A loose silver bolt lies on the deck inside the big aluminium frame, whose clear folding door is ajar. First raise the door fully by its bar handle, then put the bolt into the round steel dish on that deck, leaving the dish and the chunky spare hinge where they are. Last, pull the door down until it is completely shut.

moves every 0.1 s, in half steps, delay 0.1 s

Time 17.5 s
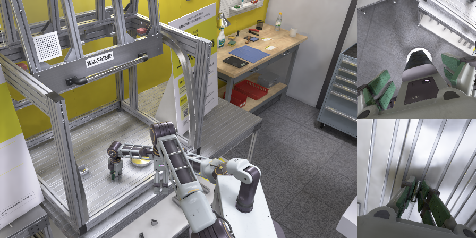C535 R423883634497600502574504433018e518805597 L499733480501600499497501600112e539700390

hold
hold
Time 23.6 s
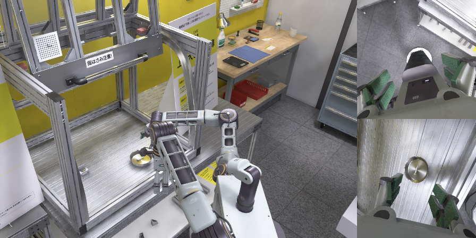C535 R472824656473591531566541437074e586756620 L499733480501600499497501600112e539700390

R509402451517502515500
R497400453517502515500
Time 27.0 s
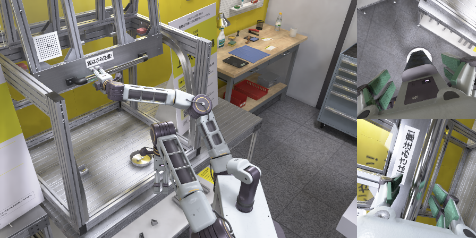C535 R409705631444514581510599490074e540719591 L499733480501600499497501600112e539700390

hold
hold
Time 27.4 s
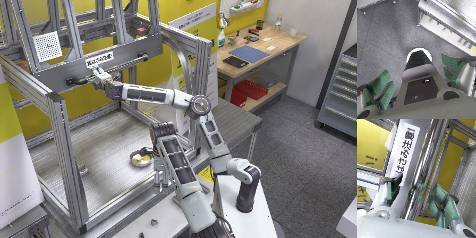C535 R408705633443514581510599490074e539719591 L499733480501600500497500600112e539700390

R503496497500500500460
R503496497500500500460
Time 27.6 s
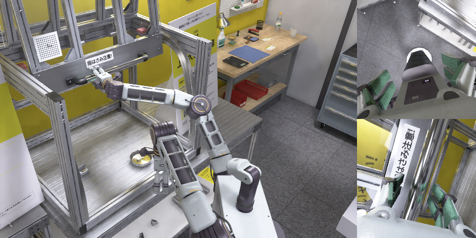C535 R408705633443514581510599490061e539719591 L499733480501600500497500600112e539700390

R503494497500500500460
R504496496501500499490
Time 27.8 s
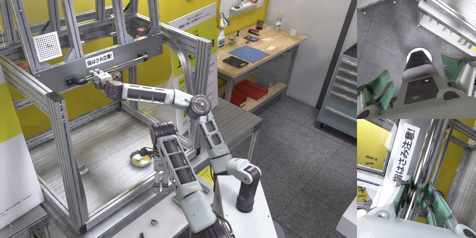C535 R408705633443514581510599490029e539719591 L499733480501600500497501600112e539700390

R504496496503500500490
R504496496503500500490
hold
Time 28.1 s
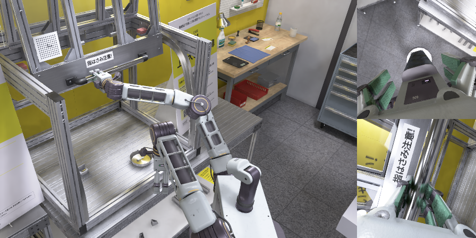C535 R408705633443514581509599490029e539719591 L499733480501600499497501600112e539700390

R504496496501500499500
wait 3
R522496482500500497500
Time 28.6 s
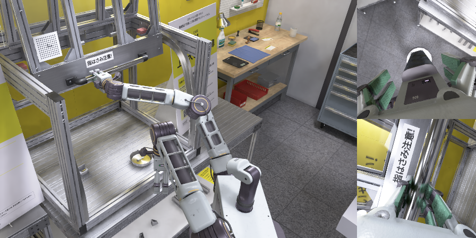C535 R408705633443514581509599490029e539719591 L499733480501600499497501600112e539700390

R539496466499500496500
R561498445497500494500
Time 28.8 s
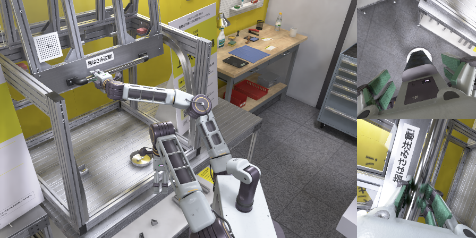C535 R409705632443514581510599490029e540719591 L498733480501600499497501600112e539700390

R576502432496500493500e542496515
R583508425495502491500e541500517
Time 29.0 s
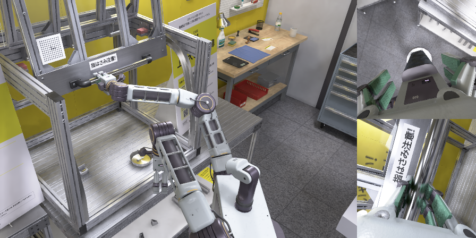C535 R416705625443516581511599488029e545718593 L498733480501600499497501600112e539700390

R581516426493502490500
R577528430493500490500
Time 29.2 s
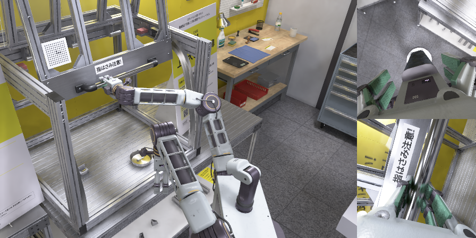C535 R425706617444519581513598486029e551718595 L499733479501600500497500600112e540700390

R574540433492500488500
R571554436492502488500
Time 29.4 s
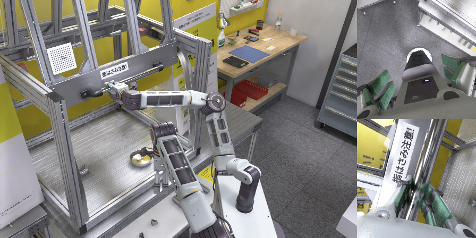C535 R431708611444521580515598485029e556718597 L499733479501600500497500600112e539700390

R565568441493502487500
R558582448493502487500
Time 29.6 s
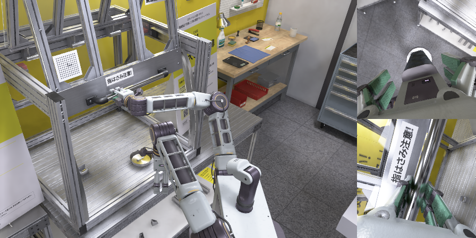C535 R440715603445525580518597482029e560719599 L499733480501600500497501600112e539700390

R551592458492502488500e505522520
R544602465490502487500e499528523
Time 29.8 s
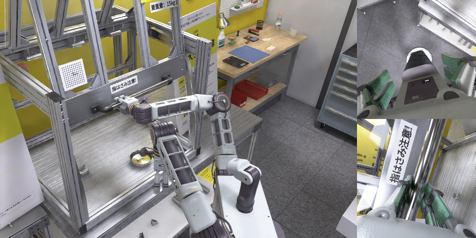C535 R445723597445528579520596480029e563720601 L499733479501600500497500600112e539700390

R536606471492500486500e494526520
R530610477490500487500e491524517
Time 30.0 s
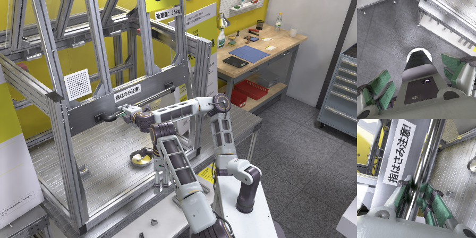C535 R450734594446531578523595477029e564723604 L499733479501600500497500600112e539700391

R526612481492502488500e487524515
R525614482493502487500
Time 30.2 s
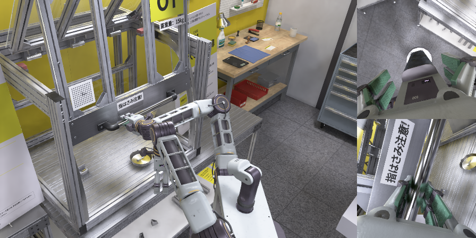C535 R452745591447535577525594475029e564726606 L499733479501600500497500600112e539700391

R523614484490500487500
R522614485492500488500
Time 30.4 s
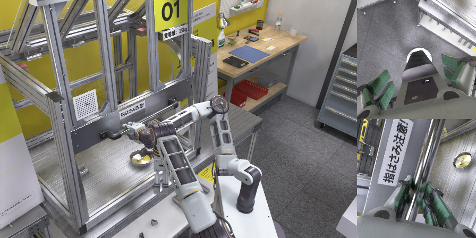C535 R454757589449538577528592473029e563729608 L499733479501600500497500600112e539700391

R522612485492500488500
R522612485493500487500
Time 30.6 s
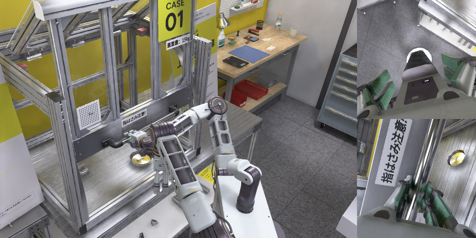C535 R456768587449541576530591471029e561731609 L499733480501600500497500600112e539700391

R523612484492500488500e471524508
R523612484492500488500e470524506
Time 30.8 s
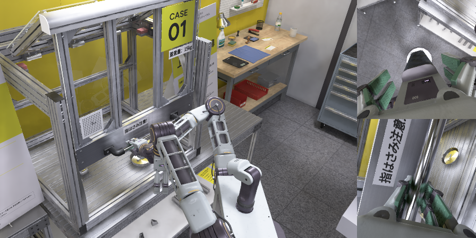C535 R458780586450544575532589469029e559733610 L499733479501600500497500600112e539700391

R525612485490500487500e467518500
R525610485492500488500e465514498
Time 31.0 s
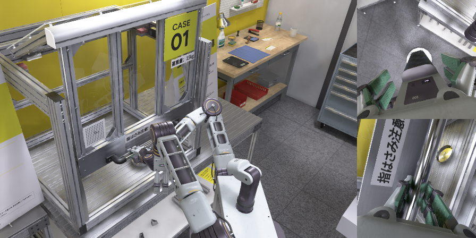C535 R459788584451547574534588467029e556736611 L499733480501600500497500600112e539700391

R525610485493500487500e458516496
R525610485493500487500
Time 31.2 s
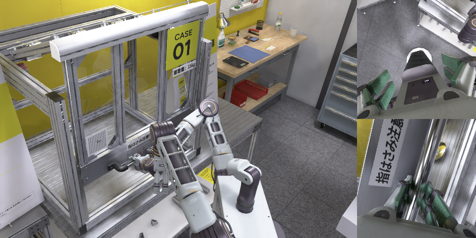C535 R461803582453550572537586464029e553737611 L499733479501600500497500600112e539700391

R525610485492500488500
R523610487
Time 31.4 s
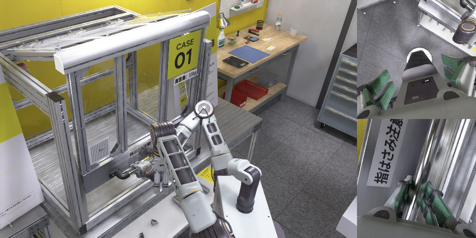C535 R463814580454553571539584462029e548739610 L499733479501600500497500600112e539700391

R522608488
R519604491
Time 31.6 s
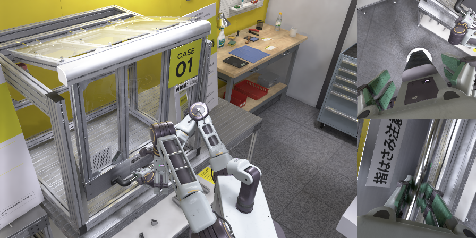C535 R464823579455554570540583461029e542741609 L499733480501600500497501600112e539700391

R516594493
R514586498
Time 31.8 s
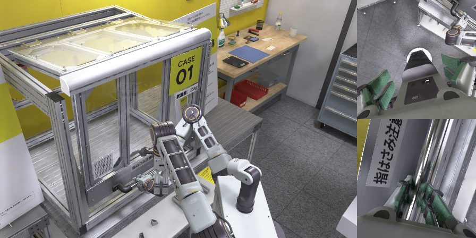C535 R466835578455554571539583461029e535743606 L499733479500600500497500600112e539700391

R513578499
R510564502
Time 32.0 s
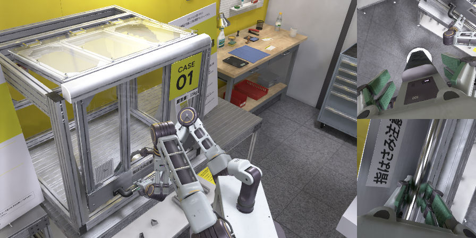C535 R466843577455554571539583461029e530745604 L499733479500600500497500600112e539700391

R510548502
R508534503
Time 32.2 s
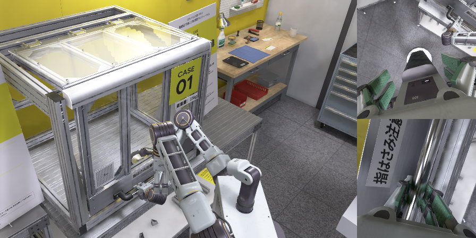C535 R466849577455555570540583461029e526748602 L498733479501600500497500600112e539700391

R508526503
R508518503
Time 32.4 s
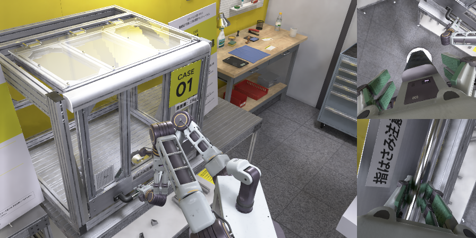C535 R466853577455555570540583461029e524749601 L498733480501600500497501600112e539700391

R508514503
R508514503
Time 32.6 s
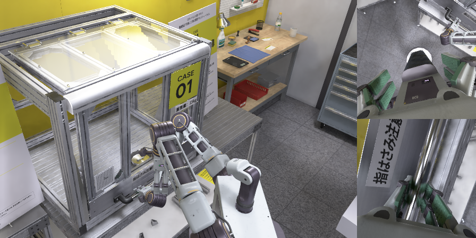C535 R466855578455555570540583461029e522750601 L498733479501600500497501600112e539700391

R508514503
R508512503
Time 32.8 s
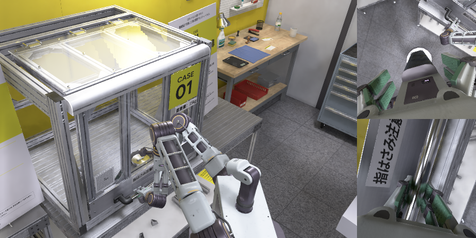C535 R466856578455555570540583461029e521751600 L498733480501600500497500600112e539700391

R510512502
R510514502
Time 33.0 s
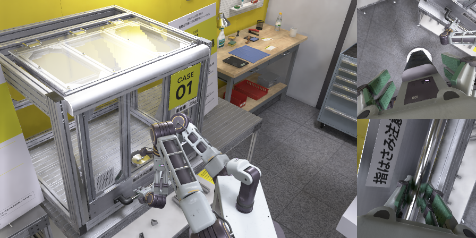C535 R466857578455555570540583461029e521752600 L499733479501600500497500600112e539700391

hold
hold
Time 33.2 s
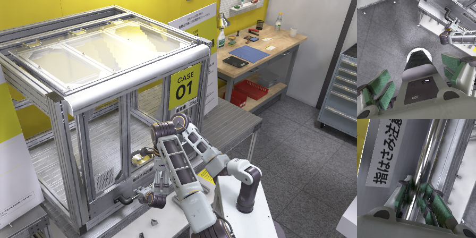C535 R466857578455555570540583461029e521752600 L499733479500600500497500600112e539700391

R507506502
R504500499502500496533
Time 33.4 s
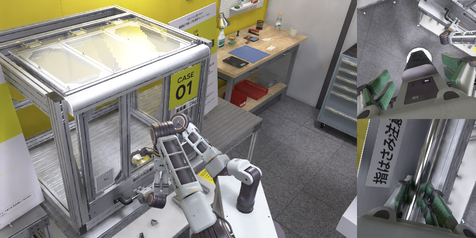C535 R466857578455555570540583461029e521752600 L499733479501600500497500600112e539700391

R504498499
hold
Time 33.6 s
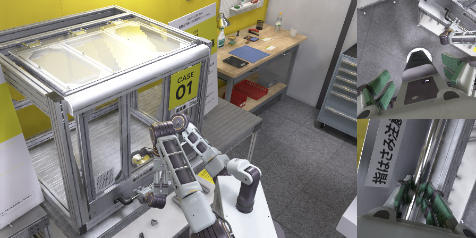C535 R466857578456555570541582461037e520752600 L498733480501600499497501600112e539700391

hold
hold
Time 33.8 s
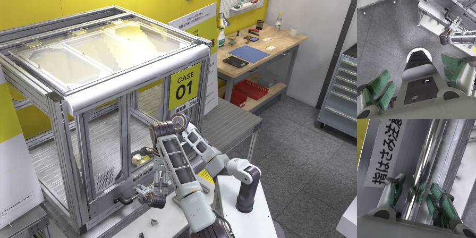C535 R466857578456556570542582461062e520752600 L499733480501600499497501600112e539700391

hold
R503494497
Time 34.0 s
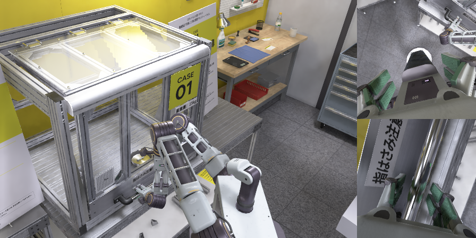C535 R466857578456556570542582461062e520751600 L499733479501600500497500600112e539700390

R509486486
R519476474
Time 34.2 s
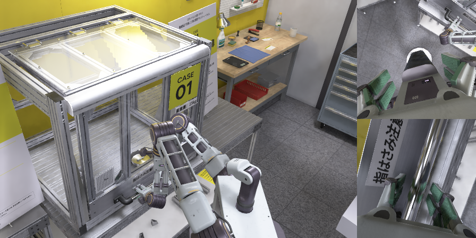C535 R466856577456556570542582461062e520751600 L499733480501600500497500600112e539700390

R528466460
R533460450
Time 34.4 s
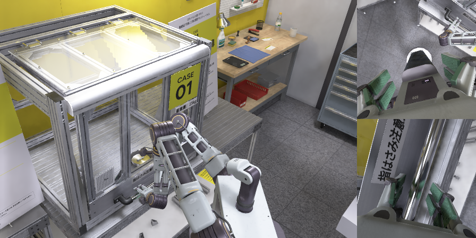C535 R469854574456556570542582461062e520750599 L498733480501600499497501600112e539700390

R533456447500500500500
R533454447
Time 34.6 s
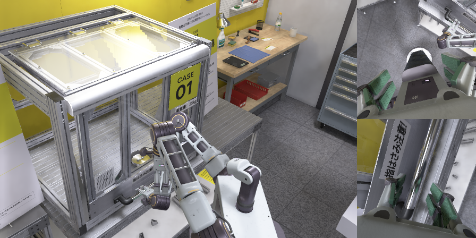C535 R472849568456556570542582461062e520749598 L499733480501600499497501600112e539700390

R534456449e489492486
R533460453
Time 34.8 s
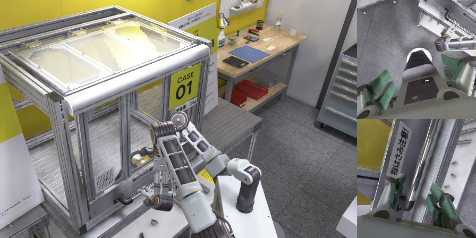C535 R476844562456556570542582461062e519747596 L499733479501600500497501600112e539700390

R525468463
R518478472
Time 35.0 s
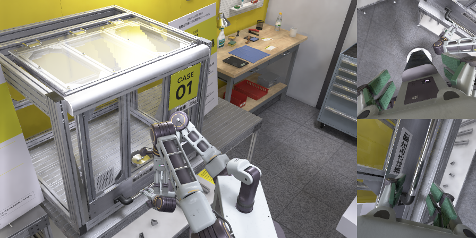C535 R478841558456556570542582461062e518746595 L499733480501600499497501600112e539700391

R510488485
R504494493
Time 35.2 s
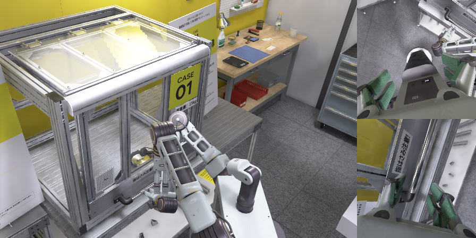C535 R480839555456556570542582461062e517745593 L499733480501600500497501600112e539700391

hold
hold
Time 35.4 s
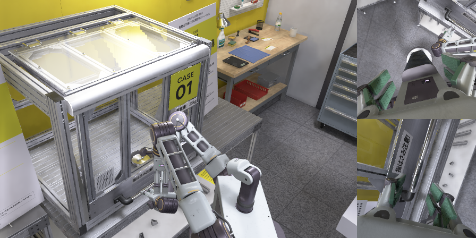C535 R480839555456556570542582461062e516745593 L499733480501600500497501600112e539700391

hold
hold
